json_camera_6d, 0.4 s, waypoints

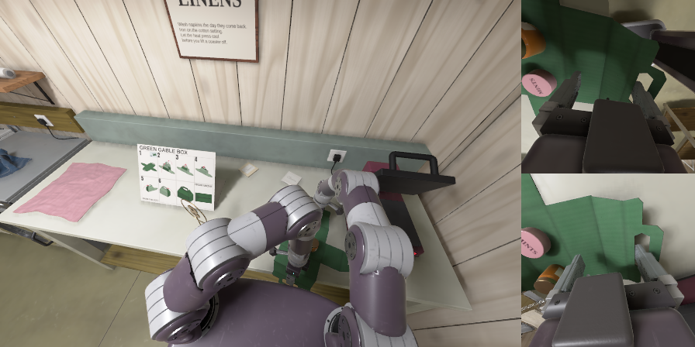R 259 204 926, -3 64 76, 43 -68 59, 94. L 136 388 762, 5 69 72, -43 66 -61, 94. Base. Camera 871, 0 -68 -74
{"right": {"position": [0.259, 0.204, 0.926], "rotation": [-0.902, -0.347, 0.255, 0.429, -0.681, 0.593], "gripper": 0.094}, "left": {"position": [0.136, 0.388, 0.762], "rotation": [0.901, 0.282, -0.330, -0.431, 0.663, -0.612], "gripper": 0.094}, "base": [0.000, 0.000, 0.000]}

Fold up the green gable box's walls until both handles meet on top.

{"right": {"position": [0.253, 0.213, 0.915], "rotation": [-0.901, -0.349, 0.259, 0.432, -0.653, 0.623], "gripper": 0.094}, "left": {"position": [0.144, 0.374, 0.764], "rotation": [0.902, 0.275, -0.333, -0.428, 0.669, -0.607], "gripper": 0.094}, "base": [0.000, 0.000, 0.000]}
